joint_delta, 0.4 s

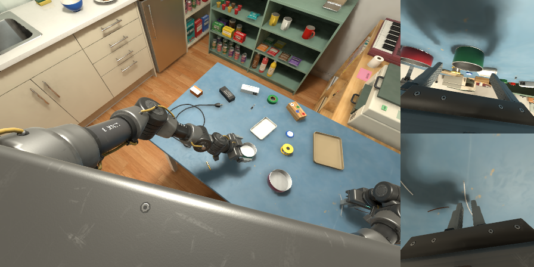R joints 9 17 48 67 -40 -84 -3, 364 -582 35, 0 0 -100, 12 99 0, 20. L joints 53 1 -122 60 7 -11 76, 507 -113 62, 35 -68 -64, 89 45 0, 110. Torso joints 946. Base. Camera 114 16 844, 48 11 -87, 24 -97 0

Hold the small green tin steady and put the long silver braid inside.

R494516466455530547500496 L448433508333498584496488 B500500500
